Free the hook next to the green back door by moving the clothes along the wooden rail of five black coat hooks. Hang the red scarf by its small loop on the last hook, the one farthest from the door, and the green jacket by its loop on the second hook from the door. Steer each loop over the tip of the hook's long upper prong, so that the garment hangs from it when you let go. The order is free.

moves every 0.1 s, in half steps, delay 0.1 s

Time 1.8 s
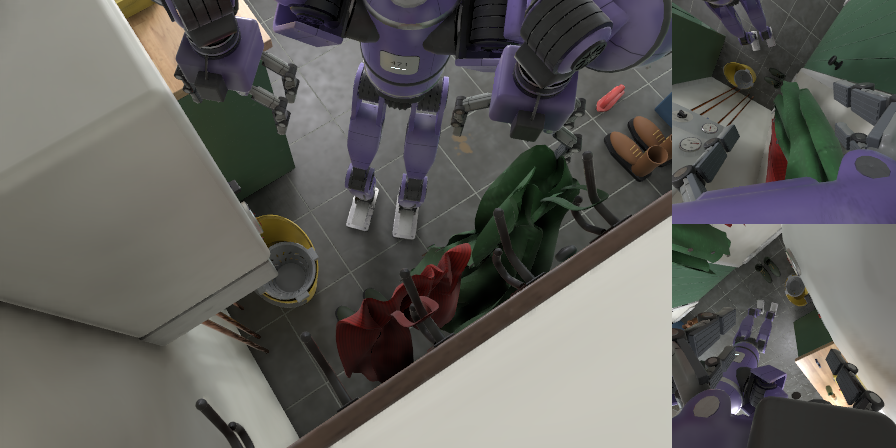C572 R455681357500600500402500521129e425655427 L553681341500600500598500479128e613660384

hold
L491500505500500504500
L477498512499500510500
L452496524500498520500
L424492537501498530500
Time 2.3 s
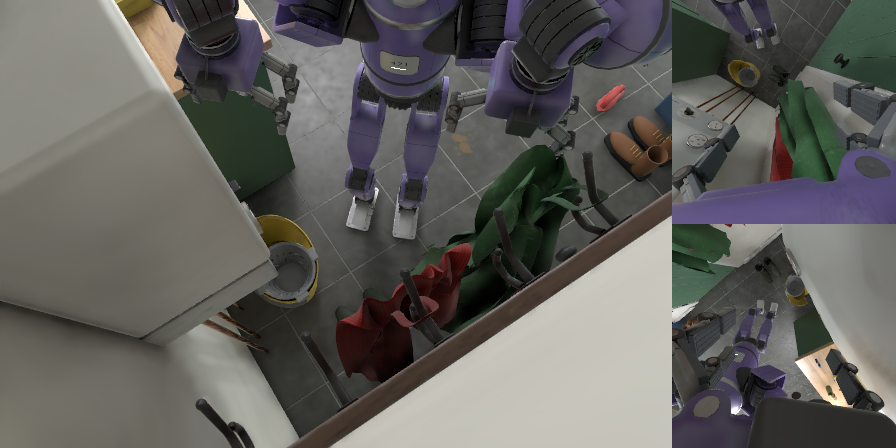C572 R455681357500600500402500521128e425655427 L549680343494600500598505479128e613660384

L411488546502496538500e515520487
L407484550504494547500e524530482
L411478548507488553500e530534483
L416466544509484555500e534526501
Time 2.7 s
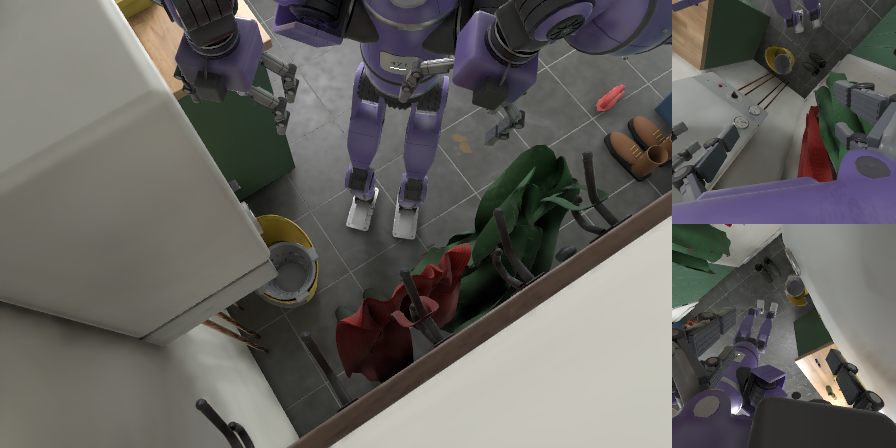C572 R455681357500600500402500521128e425656427 L529678353465594500592535483128e616664383

L424462537513482557500e539520516
L433460530515480558500e543526516
L446458517517478556500e545530516
L457460506521478554500e543534512
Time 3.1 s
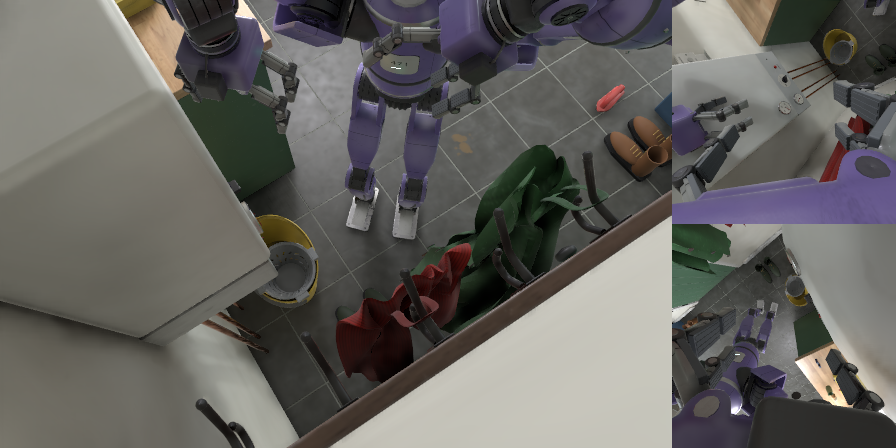C572 R455681357500600500402500521128e425655427 L513669361430571500571570501128e624669384

L468464495523478554500e545538514
L477472486523478552500
L486488479528478549500
L490502473532480549500
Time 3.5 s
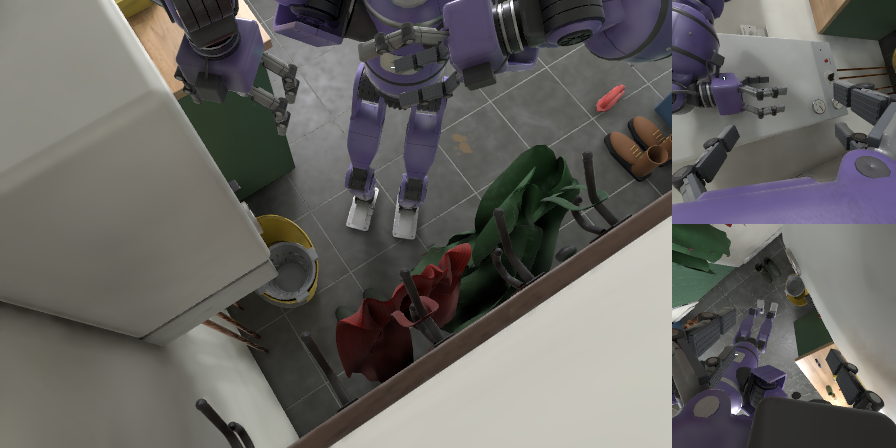C572 R455681357500600500402500521128e425656427 L506663359408539495537590525128e633676387

L500518460530480549500
L513528449523478550500
L520516440518474546500
L518492433513472535500
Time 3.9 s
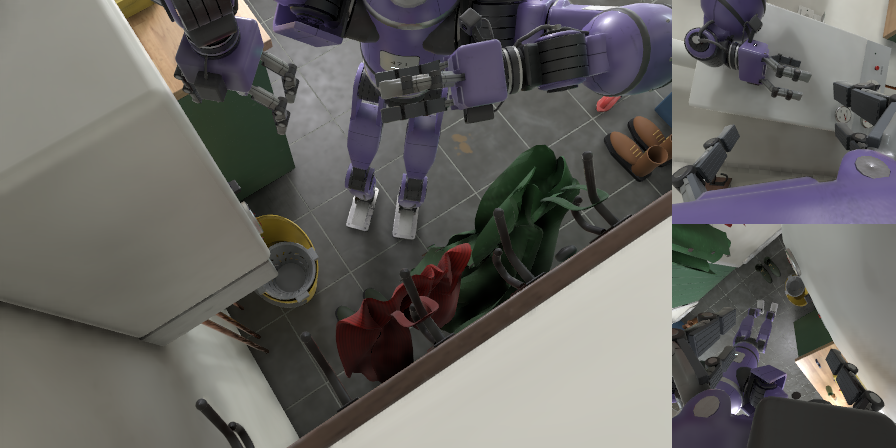C572 R455681357500600500402500521128e425655427 L507667350401505484496588547128e642688389

L512472435509472529500
L501466444510474527500
L492462451514476527500e474444516
L491460449516476526500
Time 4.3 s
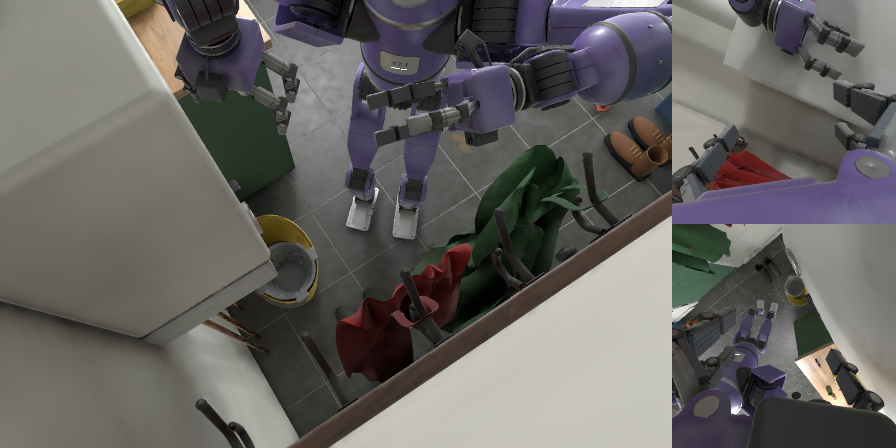C572 R455681357500600500402500521128e425655427 L509660337408484465467580550128e642686392

L485462440522474528500e459446490
L478458438527474537500e446448473
L470466435531470539500e433450460
L465476441533468539500e422456449
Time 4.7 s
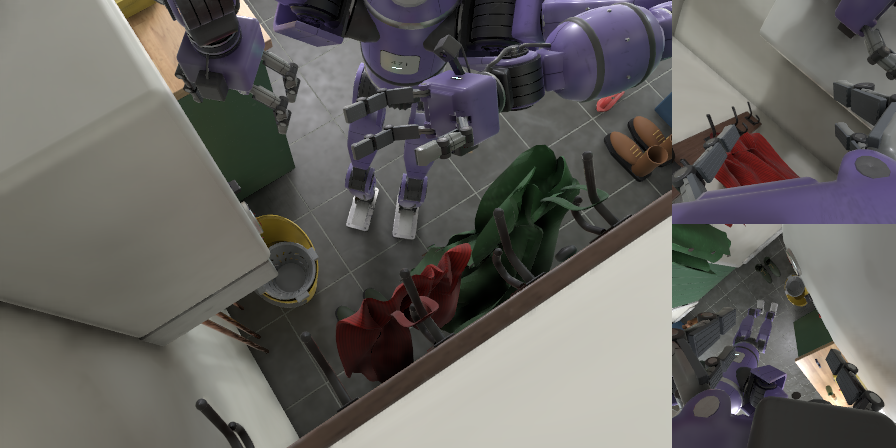C572 R455681357500600500402500521128e425655427 L505651323423471443439558554128e633675390

L468488451531466537500e417464444
L475496462529462535500e413468446
L488506473525458534500
L499508484517452532500e401464465
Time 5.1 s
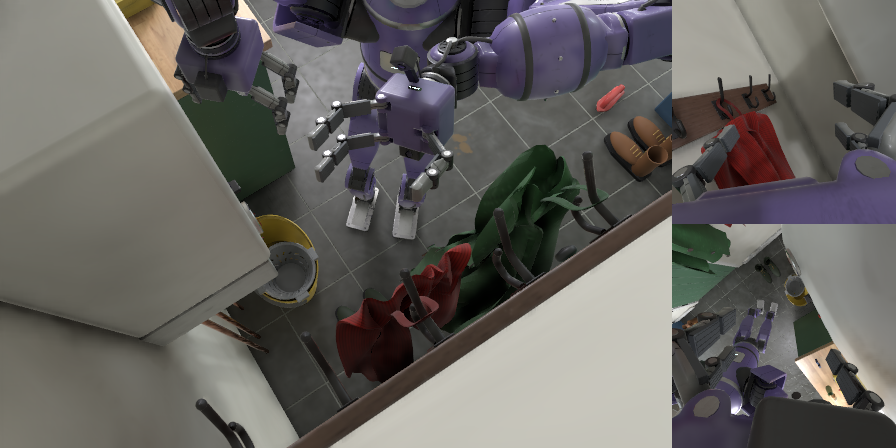C572 R455681357500600500402500521128e425656427 L500650313451470418413525543128e616666379

L512502503507450529500e400470469
L522500518500450526500e405468485
L526496524496456520500e420470499
L520496522497468512500
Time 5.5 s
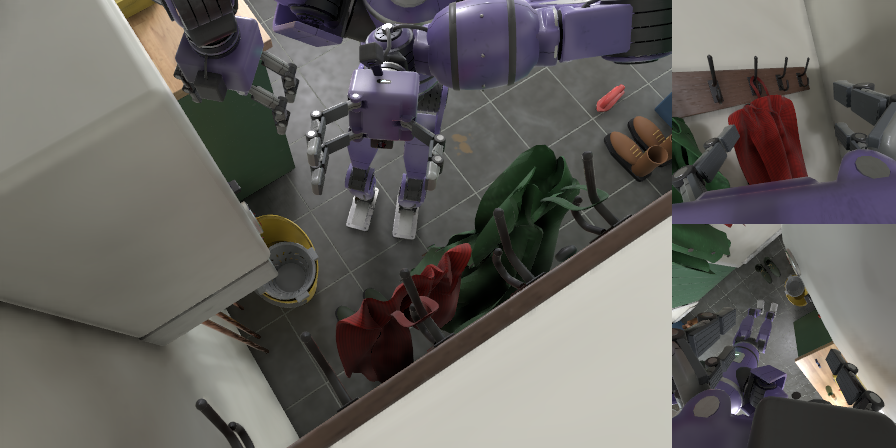C572 R455681357500600500402500521128e425655428 L504651314490467406400505509128e595659373

L511494513497484508500
L504496504498494504500
hold
hold
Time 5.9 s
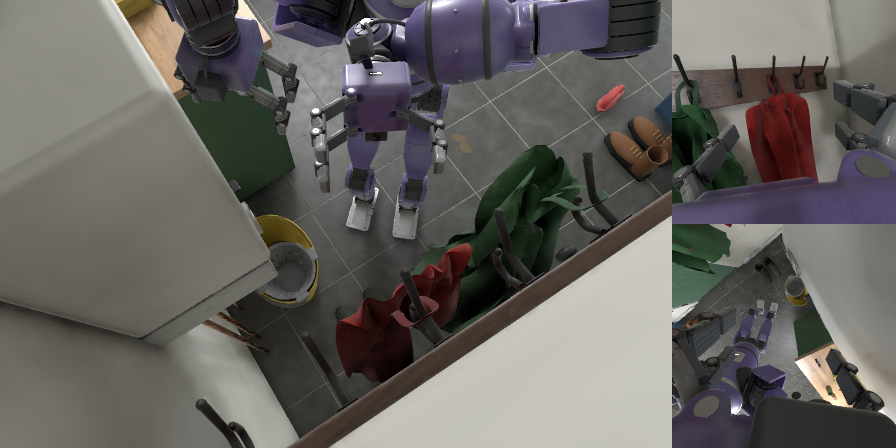C572 R455681357500600500402500521128e425655427 L506650316503466406400500497128e587657373

hold
hold
L507496487500500500488
L515492467500498500500
L528488440500496500500
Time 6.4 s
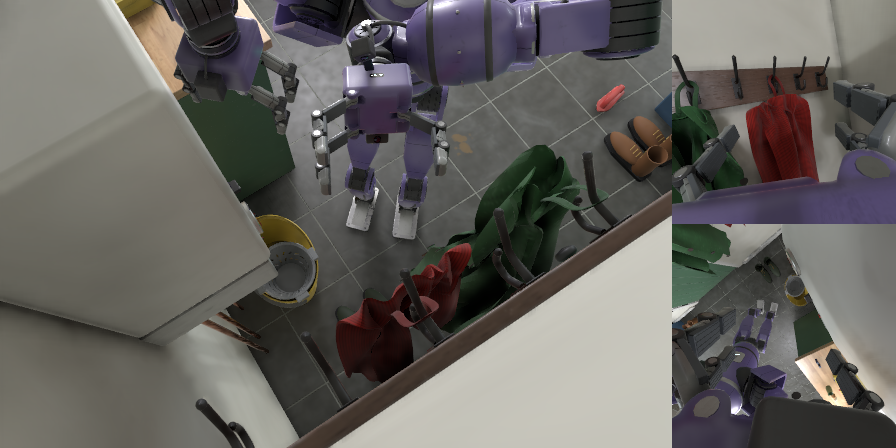C572 R455681357500600500402500521128e425656427 L507649314503466406400500497128e588657373

L537486421
L540488419
L539490427500504500500e539520494
L538494437500510500500e548522498
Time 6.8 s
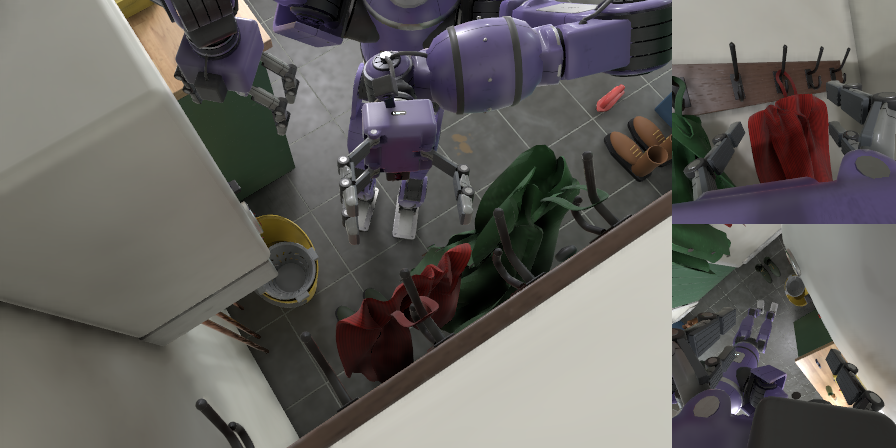C572 R455681357500600500402500521128e425656427 L515647297505466406400500495116e594661370

L537496445498514500480e554526499
L527502450500520500500
L512500457500526500500
L489504471500530500500
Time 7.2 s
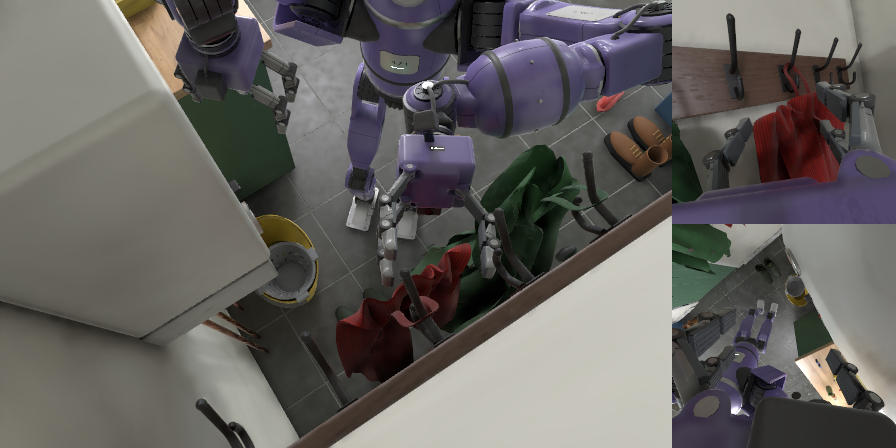C572 R455681357500600500402500521128e425655428 L521646285493466406400499508096e604667370

L471500491502534502460
L467496511506536505460
L474492526510536505461
L477490534511534507500
